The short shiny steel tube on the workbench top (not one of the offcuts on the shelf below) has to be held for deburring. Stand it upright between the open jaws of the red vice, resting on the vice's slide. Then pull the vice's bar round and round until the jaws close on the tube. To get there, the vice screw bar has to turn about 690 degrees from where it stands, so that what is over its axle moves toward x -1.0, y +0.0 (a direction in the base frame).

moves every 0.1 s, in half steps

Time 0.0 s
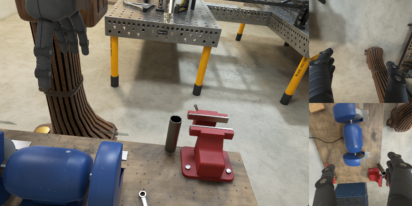C535 R463546347500600500504500600126t500425645i523574647m500574647r477574647e419518413 L517563650500600500496500400126t500576645i523426647m500426647r477426647e447462677

hold
R500504500 L500506500
R500518500e500520500 L500518500e500518500
R500532500e497532501 L500532500e497536501
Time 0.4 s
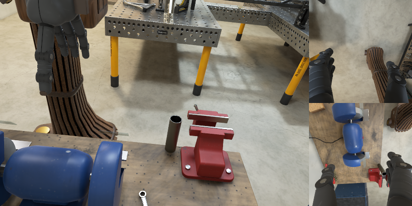C535 R463549347500600500504500600126t500425645i523574647m500574647r477574647e419520413 L517566650500600500496500400126t500576645i523426647m500426647r477426647e448463677

R499536502e497536501 L500536500e496540499
R499526502e499528502 L500526500e498530499
R497512501e500514500 L497512501
R498502499 L497502501
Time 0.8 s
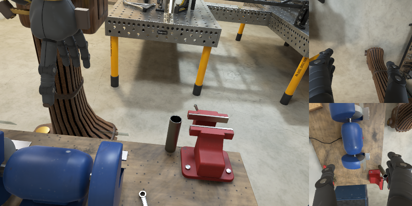C535 R463554347500600500504500600126t500425645i523574647m500574647r477574647e418526413 L517571650500600500496500400126t500576645i523426647m500426647r477426647e447470677

hold
hold
hold
R523508520508498496500t500503500i500497500m500497500r500497500
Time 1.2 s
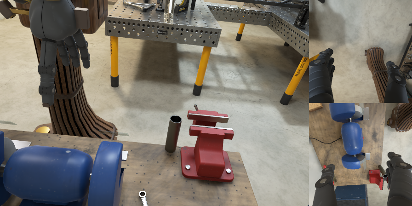C535 R463554347500600500504500600126t500425645i523574647m500574647r477574647e418526413 L517571650500600500496500400126t500576645i523426647m500426647r477426647e447470677

R545516540513496492500t500511500i500489500m500489500r500489500
R555520547516496491500t500512500i500488500m500488500r500488500
R558520549517496490500t500510499i500489499m500489499r500489499
R564522555518496488500t500507499i500490499m500490499r500490499
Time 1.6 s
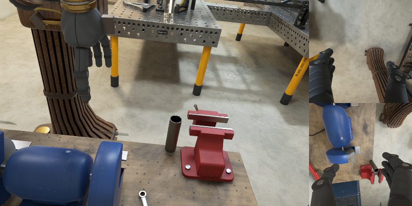C535 R475558357506599511501489599107t500436645i523561647m500561647r477561647e421530413 L517571650500600500496500400126t500576645i523426647m500426647r477426647e447470677

R567524562522496486500t500506500i500489500m500489500r500489500
R569522566523496484500t500506500i500488500m500488500r500488500e511516498
R569522566522498486500t500507500i500489500m500489500r500489500e500504500
R565522568523500487500t500508500i500495500m500495500r500495500e500502500
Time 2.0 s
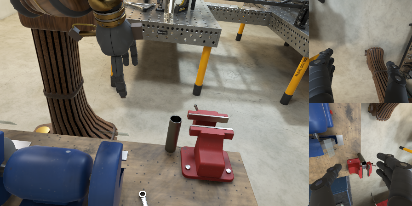C535 R492564374517594529496471596085t500444645i523547646m500547646r477547646e423534413 L517571650500600500496500400126t500576645i523426647m500426647r477426647e447470677

R566520571527502485500t500509499i500496500m500496500r500496500e503508499
R566520571527504485500t500509499e503512499
R564522570529506486500t500501500i500497500m500497500r500497500e503516499
R563522571533510486500t500512500i500491500m500491500r500491500e503518499
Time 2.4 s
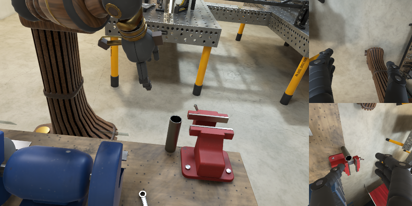C535 R507568391527583548496451587076t500450645i523544647m500544647r477544647e423536413 L517571650500600500496500400126t500576645i523426647m500426647r477426647e447470677

R562522573538512487500t500504500i500499500m500499500r500499500e500520500
R562526573542516488500t500511500i500496500m500496500r500496500e499522502
R560528572546520490500t500499500i500504500m500504500r500504500e496518502
R555532569550522490500e494510498
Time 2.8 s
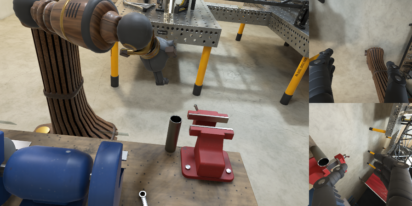C535 R520574408541562568501426567067t500457645i523541647m500541647r477541647e423541413 L517571650500600500496500400126t500576645i523426647m500426647r477426647e447470677

R550536565554526491500t500497500e492512497
R539536553554526495500e490506500
R527536538548526496500e496502499
R523536530543526498500e494516501
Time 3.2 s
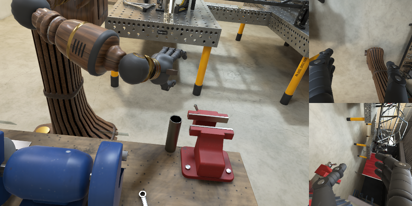C535 R529581419556532576508406533071t500455645i523544647m500544647r477544647e422542413 L517571650500600500496500400126t500576645i523426647m500426647r477426647e447470677

R516532526543524498500e487514501
R509534523543524498500e490510500
R507536519540526498500e484522502
R503534517543528498500e481526504
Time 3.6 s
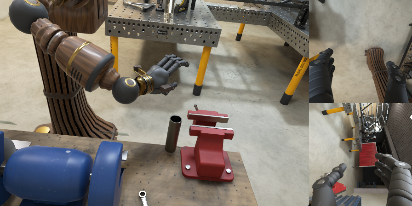C535 R531587424569510572510401504071t500455645i523544647m500544647r477544647e419546413 L517571650500600500496500400126t500576645i523426647m500426647r477426647e447470677

R498532513546530497500e476522503
R493532510546532500500e478528504
R488530507549534499500e471528507
R484532502552538499500e463530509
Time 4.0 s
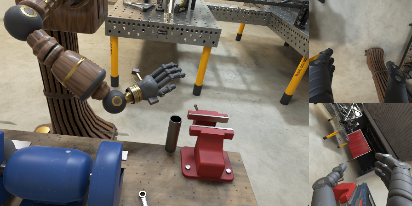C535 R530595426586484548504408461071t500455645i523544647m500544647r477544647e414552414 L517571650500600500496500400126t500576645i523426647m500426647r477426647e447470677

R481532497552542501500e464530510
R477530492554544503500e463526511
R474528485555546504500
R474530482557548505500 L500500500
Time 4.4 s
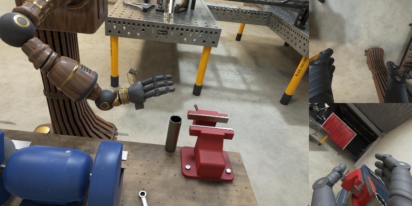C535 R525602423596474506487432428071t500455645i523544647m500544647r477544647e406558417 L517571650500600500496500400126t500576645i523426647m500426647r477426647e447470677

R473530479560548507500
R472532474559546509500
R474534470559546509500
R478534465561546510500
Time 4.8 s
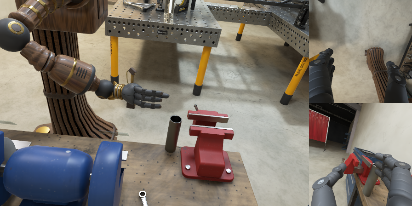C535 R519609416592488463461468414071t500455645i523544647m500544647r477544647e399564419 L517571650500600500496500400126t500576645i523426647m500426647r477426647e447470677

R483534462557544509500
R488532461551542510500
R490528464545536509500
R494522474536530507500
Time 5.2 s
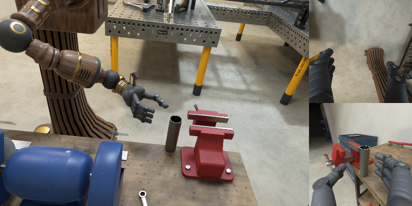C535 R516617407577513438438496422071t500455645i523544647m500544647r477544647e401564419 L517571650500600500496500400126t500576645i523426647m500426647r477426647e447470677

R495516482523520506500
R497506493511508502500
hold
hold
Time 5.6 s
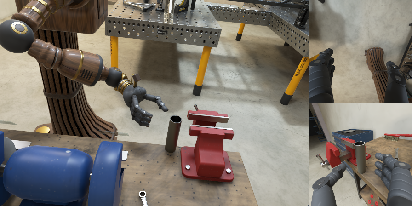C535 R515618406573519434433500426071t500455645i523544647m500544647r477544647e403564419 L517571650500600500496500400126t500576645i523426647m500426647r477426647e447470677

R513502485t500504500i500496500m500496500r500496500
R527508470t500505500i500495500m500495500r500495500
R535510463i500495500m500495500r500495500
R537506460t500505500i500495500m500495500r500495500
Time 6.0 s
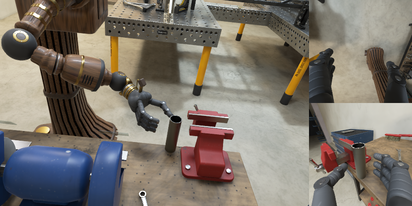C535 R522620399573519434433500426063t500459645i523539647m500539647r477539647e402572422 L517571650500600500496500400126t500576645i523426647m500426647r477426647e447470677

R536504464t500505500i500495500m500495500r500495500
R532502471i500498500m500498500r500498500
R525500478t500515497i500493499m500493499r500493499
R518498483t500505500i500495500m500495500r500495500
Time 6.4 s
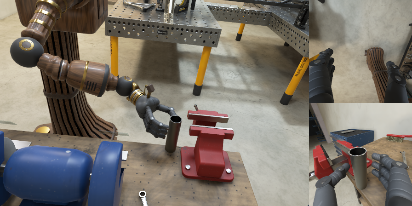C535 R528620393573519434433500426049t500467644i523534646m500534646r477534646e405580425 L517571650500600500496500400126t500576645i523426647m500426647r477426647e447470677

R508498491t500505500i500495500m500495500r500495500
Rt500498501i500496501m500496501r500496501
R498500499i500495500m500495500r500495500
Rt500499500i500495500m500495500r500495500
Ri500495500m500495500r500495500
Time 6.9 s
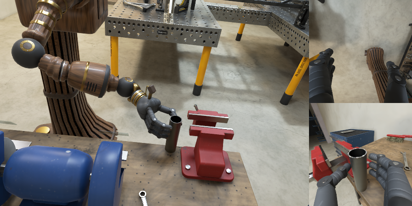C535 R529620392573519434433500426043t500467645i523528647m500528647r477528647e406581426 L517571650500600500496500400126t500576645i523426647m500426647r477426647e447470677

Ri500495500m500495500r500495500
Ri500495500m500495500r500495500
Ri500495500m500495500r500495500
Ri500495500m500495500r500495500
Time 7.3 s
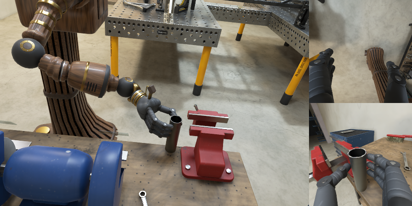C535 R529620392573519434433500426038t500467645i523522647m500522647r477522647e406581426 L517571650500600500496500400126t500576645i523426647m500426647r477426647e447470677

Ri500495500m500495500r500495500
Ri500499500m500501500r500495500
Rt500511498i500496498m500495498r500496498
Rt500524493i500490496m500489496r500490496
Rt500534487i500483494m500483494r500485494
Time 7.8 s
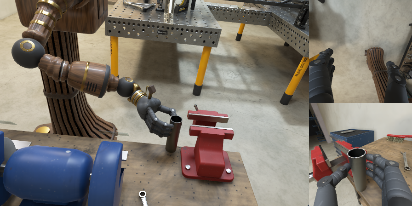C535 R529620392573519434433500426034t500468645i523520646m500520646r477519646e406581426 L517571650500600500496500400126t500576645i523426647m500426647r477426647e447470677

Rr500484494
Rt500532488i500482494m500482494r500483494
hold
hold
R497480501500506500500
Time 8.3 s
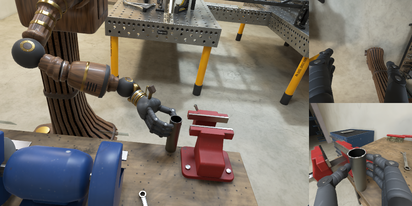C535 R529620392573519434433500426033t500469644i523520646m500520646r477519646e406581426 L517571650500600500496500400126t500576645i523426647m500426647r477426647e447470677

R497460501500512500500
R497442501500516500500
R498430503500518500500
R501418506498522499500
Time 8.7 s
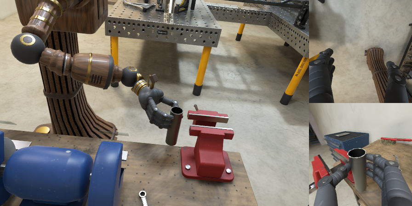C535 R528611392566520428426500433033t500469644i523520646m500520646r477519646e409574422 L517571650500600500496500400126t500576645i523426647m500426647r477426647e447470677

R506410506498526499500
R516410508500526500500
R527414511500524500500
R538434511498522499500
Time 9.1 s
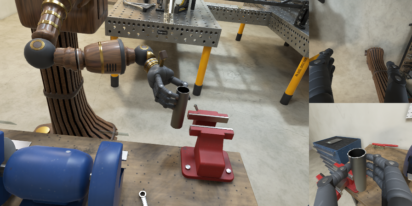C535 R531590393549520415414500450033t500469644i523520646m500520646r477519646e419582425 L517571650500600500496500400126t500576645i523426647m500426647r477426647e447470677

R549456514498520499500
R553468514498518499500
R561480513498520499500
R570494514498520499500
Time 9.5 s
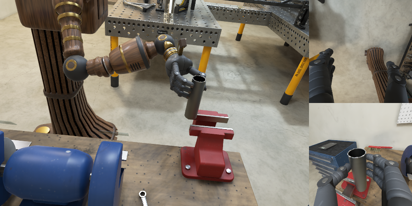C535 R543583396535520408407500464033t500469644i523520646m500520646r477519646e442602446 L517571650500600500496500400126t500576645i523426647m500426647r477426647e447470677

R572502515498516499500
R565508510498510499500
R552510506500506500500
R537508503
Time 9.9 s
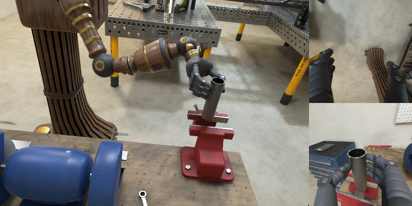C535 R556584398527519406404500473033t500469644i523520646m500520646r477519646e462604462 L517571650500600500496500400126t500576645i523426647m500426647r477426647e447470677

R522504500
hold
hold
hold
